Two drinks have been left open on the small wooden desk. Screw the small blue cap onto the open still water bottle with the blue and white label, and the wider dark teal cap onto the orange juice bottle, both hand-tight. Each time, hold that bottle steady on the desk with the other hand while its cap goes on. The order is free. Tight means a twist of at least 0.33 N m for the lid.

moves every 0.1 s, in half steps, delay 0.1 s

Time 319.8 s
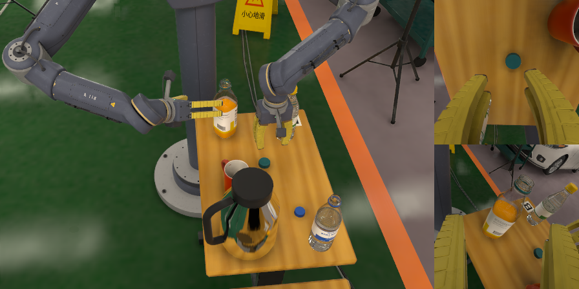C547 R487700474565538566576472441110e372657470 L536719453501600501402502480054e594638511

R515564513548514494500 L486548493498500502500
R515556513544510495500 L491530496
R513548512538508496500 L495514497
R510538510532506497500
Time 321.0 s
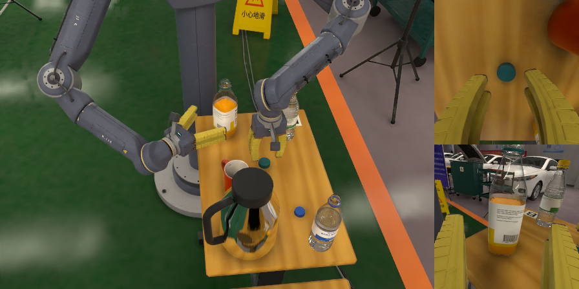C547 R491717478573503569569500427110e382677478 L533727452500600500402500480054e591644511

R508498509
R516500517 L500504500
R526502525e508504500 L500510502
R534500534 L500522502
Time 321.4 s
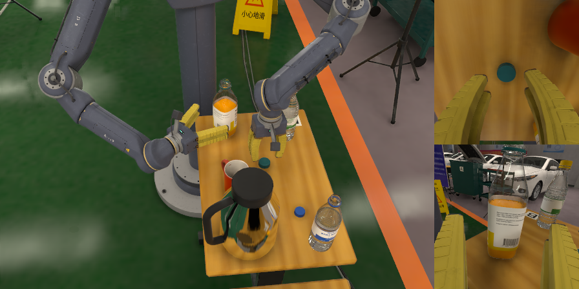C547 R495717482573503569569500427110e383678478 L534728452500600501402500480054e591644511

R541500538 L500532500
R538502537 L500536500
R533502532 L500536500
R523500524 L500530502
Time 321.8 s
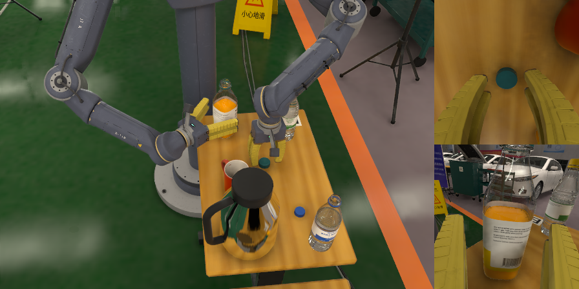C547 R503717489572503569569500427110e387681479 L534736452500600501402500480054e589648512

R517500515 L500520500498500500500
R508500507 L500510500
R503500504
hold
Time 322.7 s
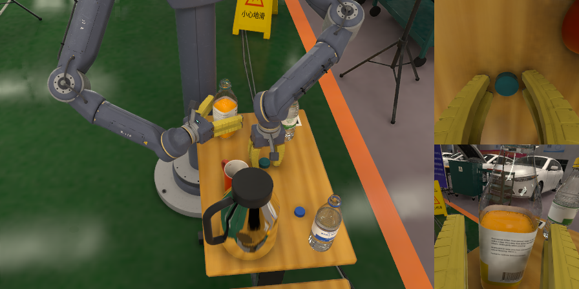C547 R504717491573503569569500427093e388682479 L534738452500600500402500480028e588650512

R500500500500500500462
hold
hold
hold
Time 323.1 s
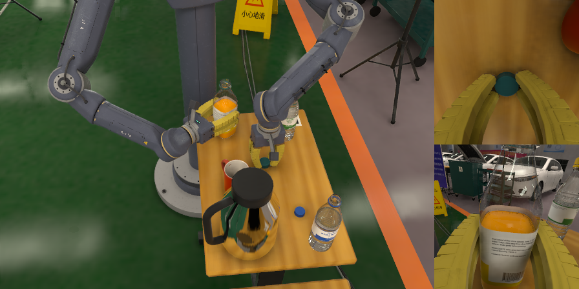C547 R504717491573503569569500427064e388682479 L534738452500600500402500480027e589650512

hold
hold
hold
L500494500500498500500
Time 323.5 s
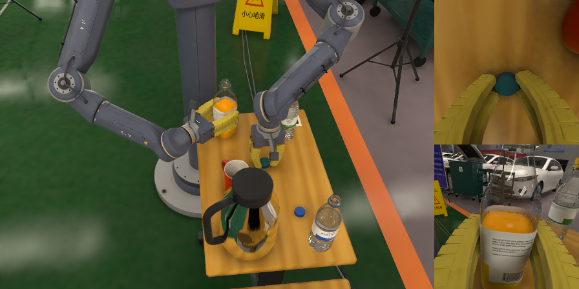C547 R504717491573503569569500427063e388682479 L534738452500600500402500480027e589650512

L498486500500496500500e505500503
L498476502500488502500
L497470505502476502500
L495458505502462502500
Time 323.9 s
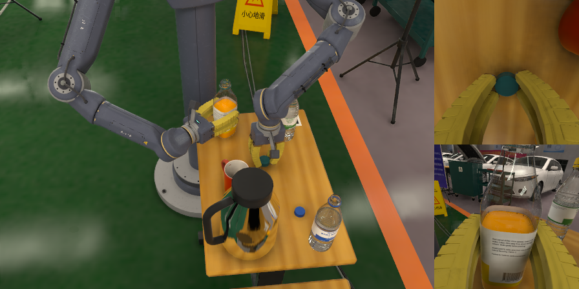C547 R504717491573503569569500427063e388682479 L533734453499600500404499473027e590649513

L491450506502450502500
L489446508502436502500
L486444511504424501500
L484444512504416501500e507502505
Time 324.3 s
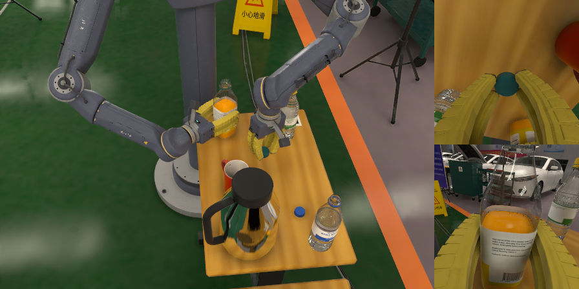C547 R504717491573503569569500427063e388682479 L531724454498600501422499437027e592646513

L484444513504412501500e506508507
L483446516506410501500
L483446516506410501500
L479448519506410501500
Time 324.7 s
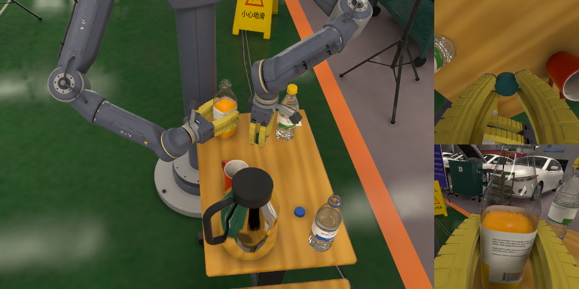C547 R504717491573503569569500427063e388682479 L528711457496600503476502403027e593647514

L478448523506408501500e499512504
L475450526506410499500e496508501
L473450528506410499500e497496496
L473450528506410499500e499488494
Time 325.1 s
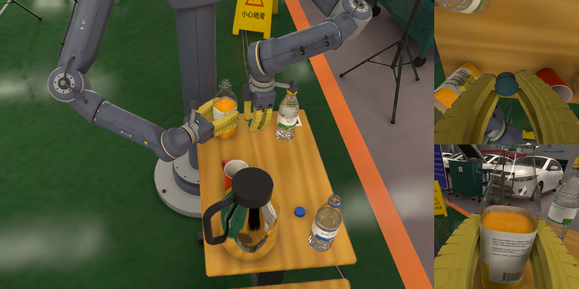C547 R504717491573503569569500427063e388682479 L522699463494600503549506413027e593648514

L474450530508408498500e498486492
L472452530508410498500e496480491
L472450530508410498500e496480489
L472450530508410498500e494480489
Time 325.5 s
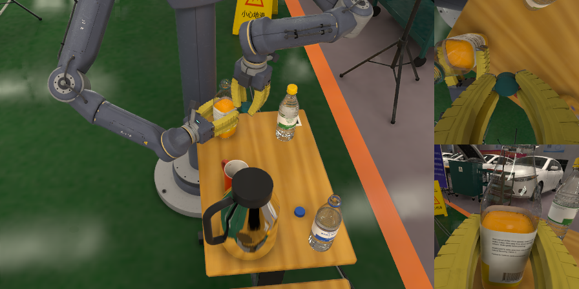C547 R504717491573503569569500427063e388682479 L517690469493600503589508455027e593644512

L472450530508408498500e493480487
L472452532506408499500e491476488
L472456534505410497500e489478486
L473462536507410494500e483490485
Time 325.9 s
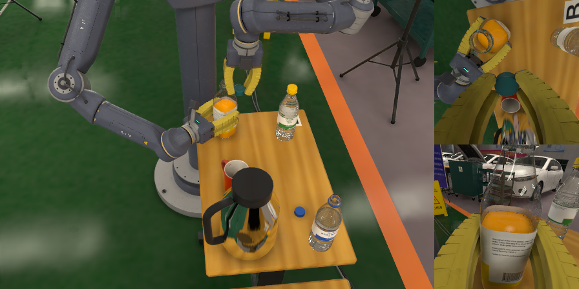C547 R504717491573503569569500427063e388682479 L511679475492600502597507521027e591640510

L473468538505412495500e483486485
L476472540503418493500e487470484
L479478537502428491500e488458482
L482484532503440493500e489460486
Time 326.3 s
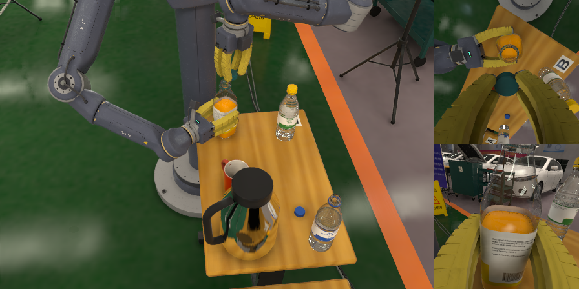C547 R504717491573503569569500427063e388682479 L505672485497600501562502578027e588634506

L487490527501452494500e489476488
L492494518499466496500e490492492
L494496511500478498500
hold
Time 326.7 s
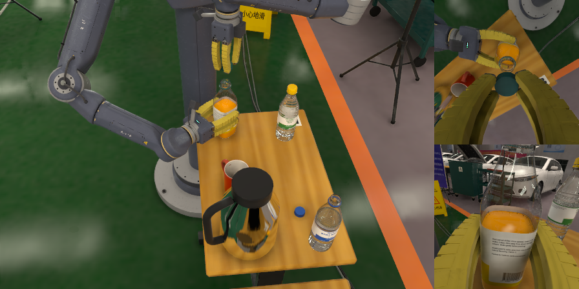C547 R504717491573503569569500427063e388682479 L503670489500600500539500592027e586631505

L498500502
hold
hold
L500510500
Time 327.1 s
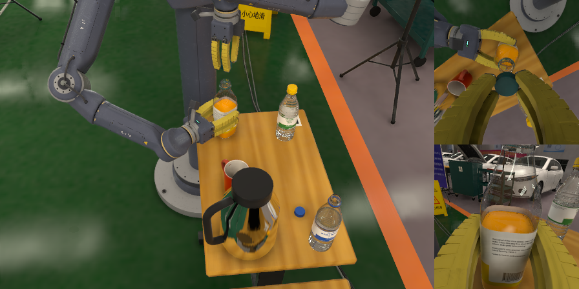C547 R504717491573503569569500427063e388682479 L503670489500600500538500592027e585631505

L500522500
L500538498500498500500e503516505
L500548498e505514505
L500552500e506520507
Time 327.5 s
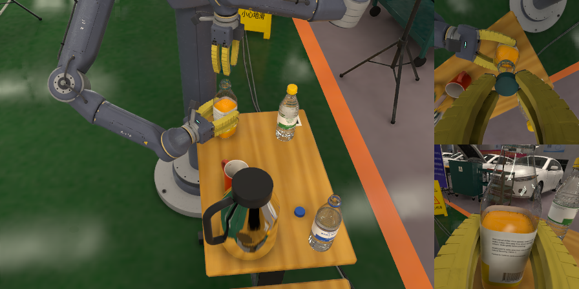C547 R504717491573503569569500427063e388682479 L503677489500600500537500593027e586634506

L500548500e504528507
L500538500
L500526500
L500514500
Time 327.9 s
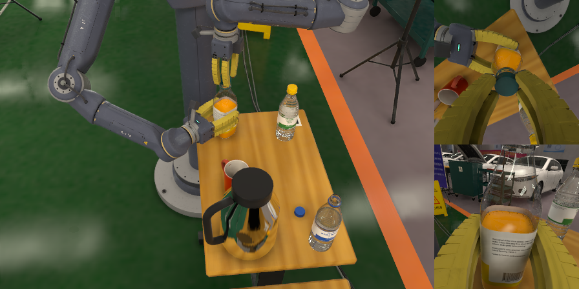C547 R504717491573503569569500427063e388682479 L503686489500600500537500593027e586639507

L500508500
hold
hold
L500504500500510500500
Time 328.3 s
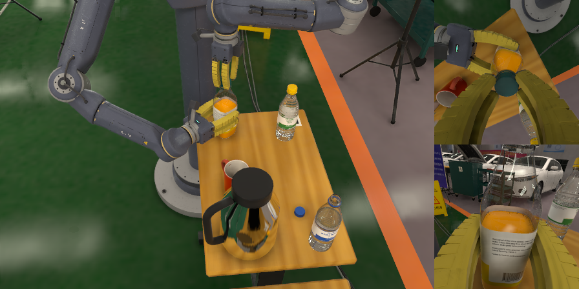C547 R504717491573503569569500427063e388682479 L503686489500600500537500593028e586640507

L500506500500522500500
L500506500500540500500
L500506500500560498500
L500506500500578498500
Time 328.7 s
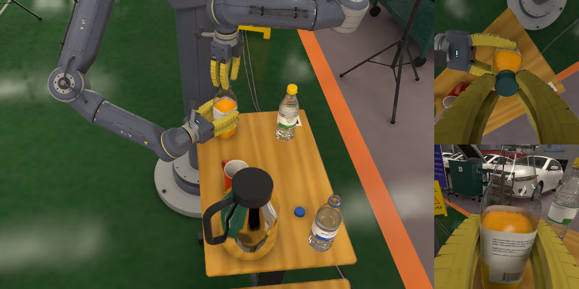C547 R504717491573503569569500427063e388682479 L503686489499600500556500583028e587636506

L500506500500590500500
L500506500500596500500
L500506502500598500490
L500506500500600500500e501464496
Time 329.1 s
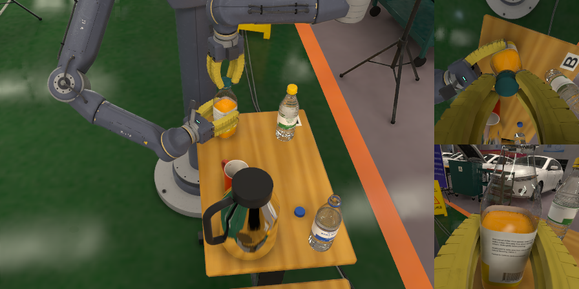C547 R504717491573503569569500427063e388682479 L503686489500600500597500523028e587626505

L502506500500600500500
L500506502500598500500
L500506502500598500500
L500506500500598500500
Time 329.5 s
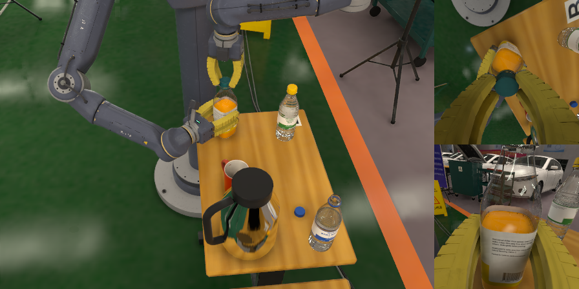C547 R504717491573503569569500427063e388682479 L503686489500600500592500461027e587617504

L502508500500598500490
L502508500500598500490
L502508500500598500490
L502508500500598500500
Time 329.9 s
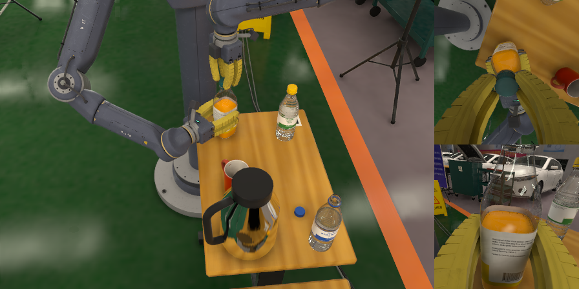C547 R504717491573503569569500427063e388682479 L503687489500600500536500407026e585608503

L500508502500598500500
L500508500500600502500
L502508500500600502500e496478499
L502508500500598502500
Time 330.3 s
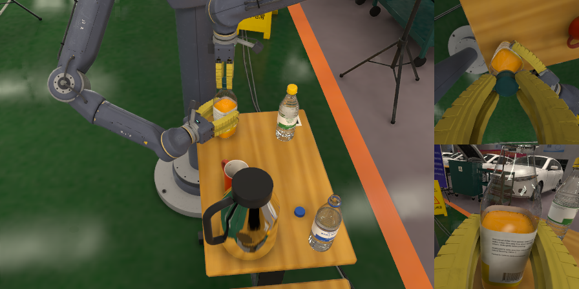C547 R504717491573503569569500427063e388682479 L503687489500600500473500404026e584601503

L500508500500598500500
L500508500500598500500
L502508500500598500500
L502508500500598500500
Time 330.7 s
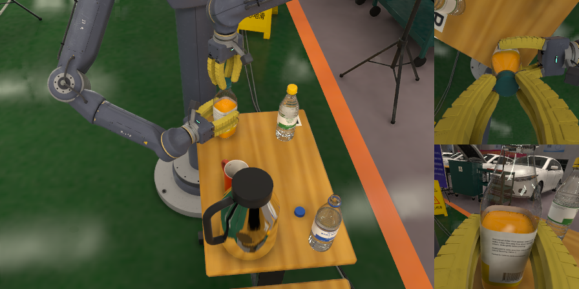C547 R504717491573503569569500427063e388682479 L503687489500600500417500445026e581594502

L500508500502598500500
L500510500502594500500
L502508500500586500500
L502508500500574500500
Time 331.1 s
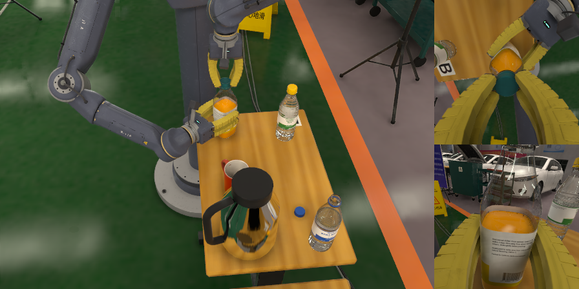C547 R504717491573503569569500427063e388682479 L503687489500600500401500510026e579588503

L500508500502558500500
L500508500502540498500
L500508500500524498500
L500508500500516500500
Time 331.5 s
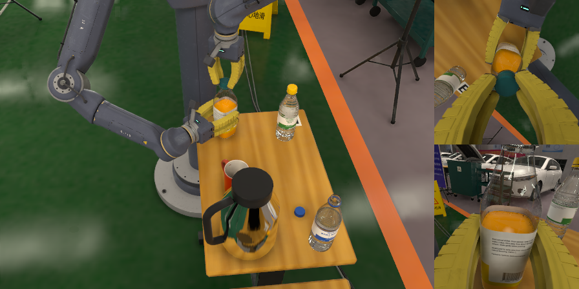C547 R505717491574503567567500426063e386683480 L503687489500600500410500543026e577586502

hold
hold
hold
R498500502500492500540 L500510502502508500537
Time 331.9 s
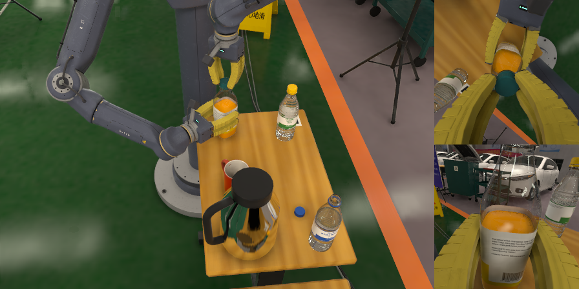C547 R505717490575503566566500425063e386683480 L503687489500600500411500545026e577586503

R498500502500492500540
R498500502500492500540
R498500502500492500540
R502500500500496500530
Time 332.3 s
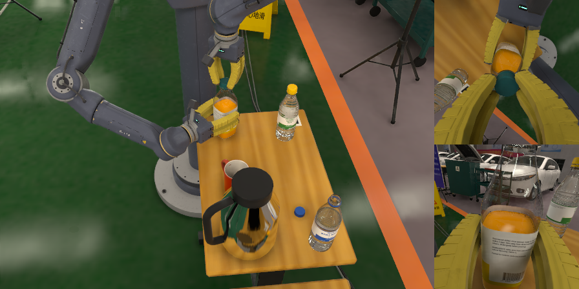C547 R504717491573503568568500427090e387682480 L503687489500600500412500547032e577586502

L498506500
hold
L500498500
hold
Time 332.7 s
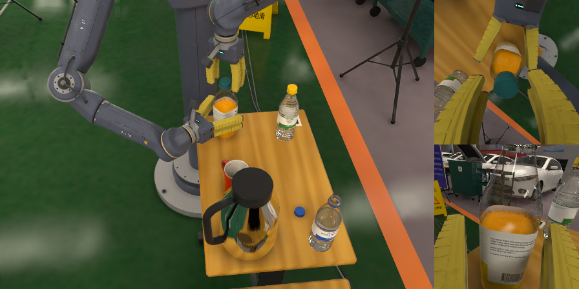C547 R505717491573503569569500427108e388682479 L503688489500600501412499548062e577587502

hold
hold
R495500495 L500492500
R487500488 L500482498
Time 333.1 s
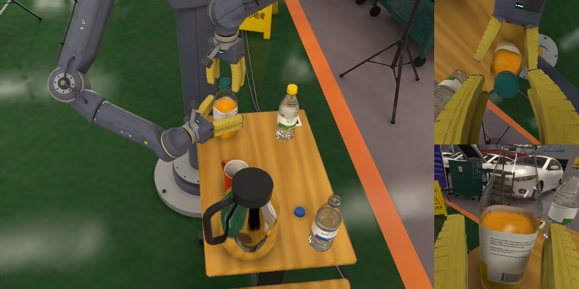C547 R504717491573503569569500427108e387682479 L503687489500600500412499548062e577586502

R479498480 L498470492500496500500
R474496475500500502500 L499462486500490502500
R471490469504502507500 L504462472501484504500
R470486465507504513500 L510468459501480506484
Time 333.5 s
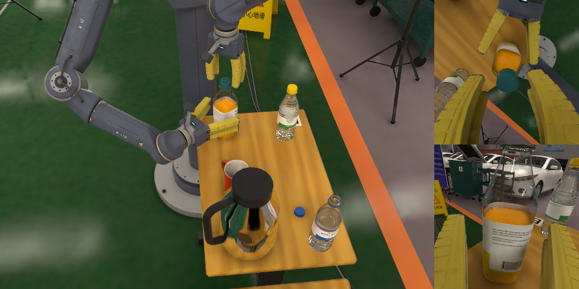C547 R500717486573504568568501427108e384679478 L503681487499600501410499544062e579582504

R474482463510508520500 L519480443501474506500
R478478464514512528500 L526494431501470506500
R484474464519516533500e468454482 L539516422501466504500
R491474467522518536500 L547536414498466502500
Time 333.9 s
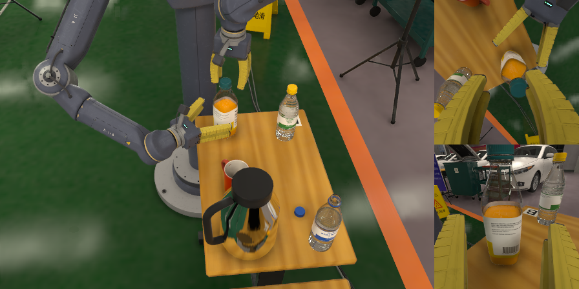C547 R494712478577512563559523423108e378671476 L508679472494600501402494521047e583585506

R497474468523518534500 L553552413498466500500
R498474470521518532500 L557558412496468499500
R497478474518518525500 L559562412496468499500
R497482478514516519500 L561562412496468499500
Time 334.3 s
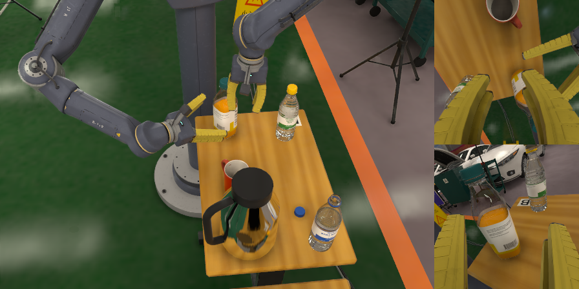C547 R494707472581521556543545421108e373663473 L519689455494600499400494500047e585596504

R499486484509510512500 L559562412496468499500
R500488490504506507500 L559564412494468499500
R501494494 L560564414492468500500
R500498498 L562564415491468498500
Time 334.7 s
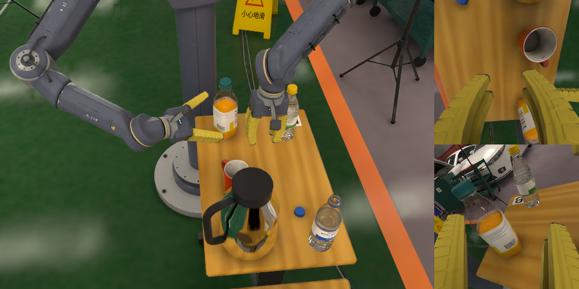C547 R493704469583524551533552421108e371660472 L532702437494600495403494477047e583609502

L562566415489468496500
L560566416487468497500
L557562423485470497500
L551556432485474497500
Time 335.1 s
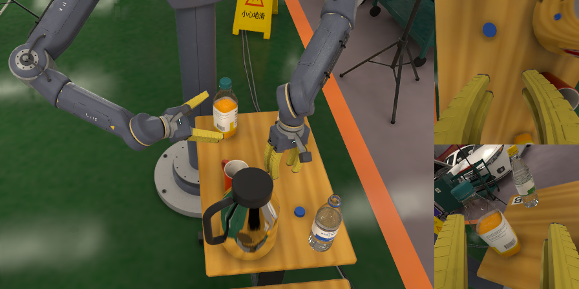C547 R493704469583524551533552421108e371660472 L547717417498599487412492453047e576624499

L543546444487478497500
L533538454489484498500
L522526469491488498500
L514518479493492497500
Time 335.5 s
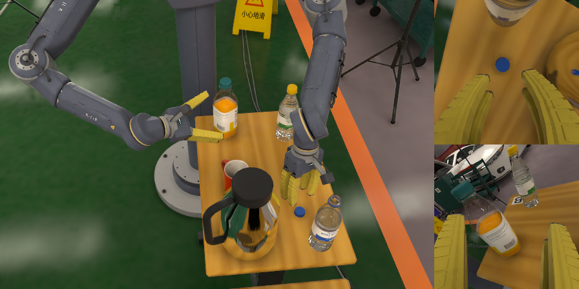C547 R493704469583524551533552421108e371660472 L554725408501598481419490442047e568635498

hold
hold
L500500500
hold
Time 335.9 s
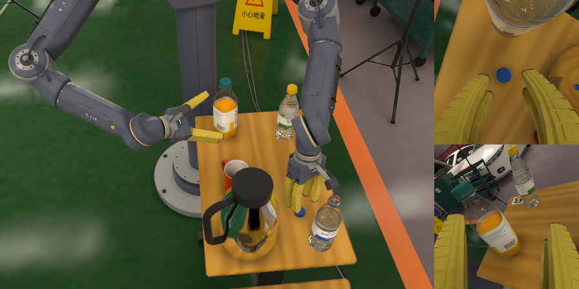C547 R493704469583524551533552421108e371660472 L555726406502598479420489441047e566636498

hold
L500506500501508496500
L500514500502514491500
L500526500504520489500
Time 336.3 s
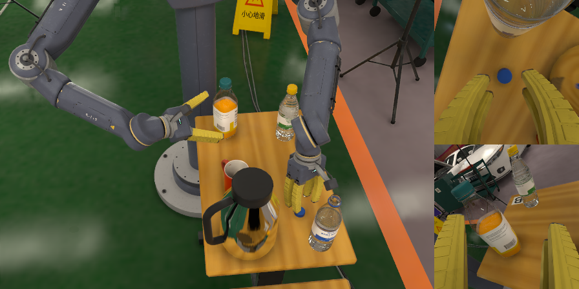C547 R493704469583524551533552421108e371660472 L555728406505598480416493447047e564637498

L500534500504522489500
L500538500502520489500
L500538500502514491500
L502526500
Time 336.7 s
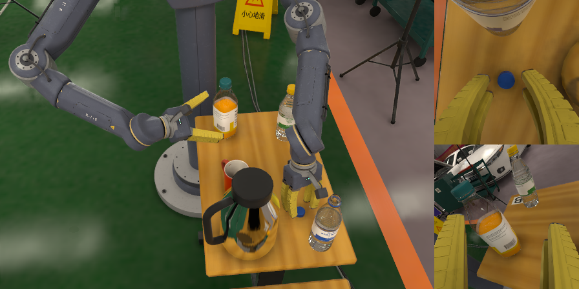C547 R494704469582524551533552421108e371660472 L555735407508598481409499458047e555644497

L498516500
L500508498
hold
hold
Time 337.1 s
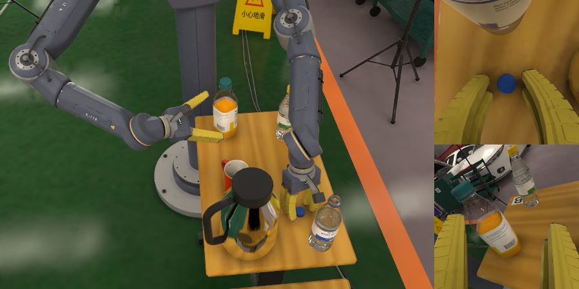C547 R493704469583524551533552421108e371660472 L555738406509598481409500458047e550648498

L500498500500500500470
L500500500
hold
hold
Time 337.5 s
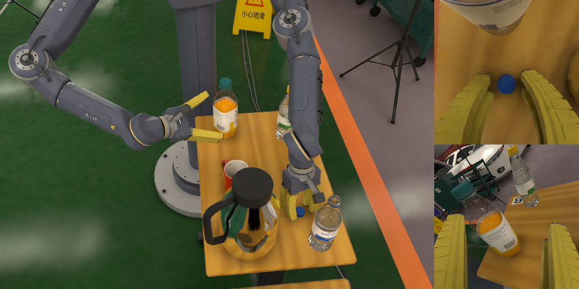C547 R493704469583524551533552421108e371660472 L555738406509598481409500458026e550648498

hold
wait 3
L500500500500500500507
hold
hold
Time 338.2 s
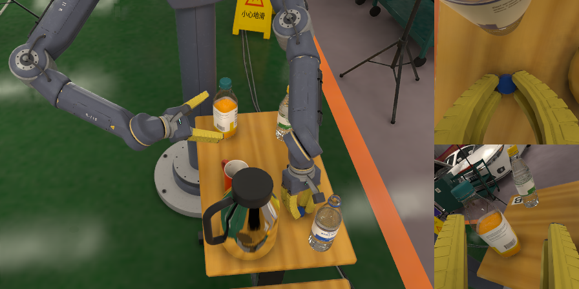C547 R493704469583524551533552421108e371660472 L555738406509598481409500458018e550648498

hold
hold
hold
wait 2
L500502500
